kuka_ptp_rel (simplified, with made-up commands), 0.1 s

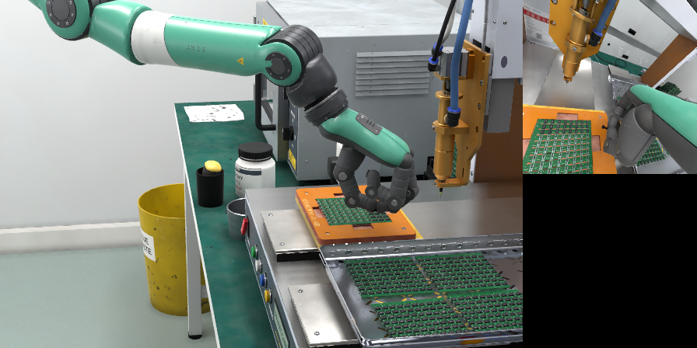R joints 38 56 34 10 -54 -11, 785 -481 193, 2 5 -100, 88 -48 0, 0, tips 24 48 133, 28 65 136, 9 55 81. Camera 446 -1619 702, 14 92 -36, 99 -14 0

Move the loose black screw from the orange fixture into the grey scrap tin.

PTP_REL {A1 -0.16, A2 -3.38, A3 7.03, A4 -0.73, A5 -1.79, A6 3.07}
